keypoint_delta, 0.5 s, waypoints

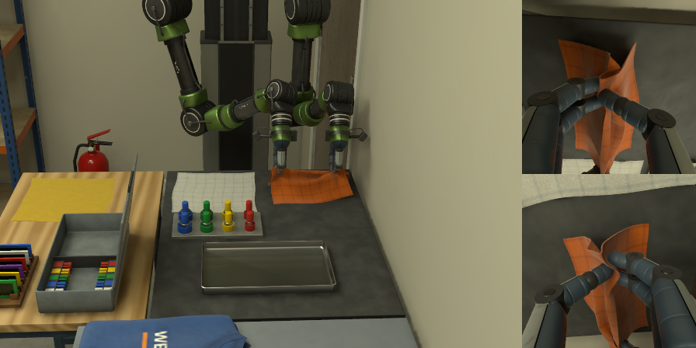R 78 973 1879, 0 100 -2, -2 2 100, 0, tips 0 -4 139, 12 7 144, -12 8 144. L 250 972 1883, 0 100 -2, 2 -2 -100, 0, tips 0 -3 138, 12 -14 145, -12 -14 145. Base. Camera 1868, 1 46 89, 100 -2 0

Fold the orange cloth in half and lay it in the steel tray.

R492404462501497478501500477t500516492i500482491m500482492 L492403463502497476503501476t500486492i500519492m500519492 B500500500
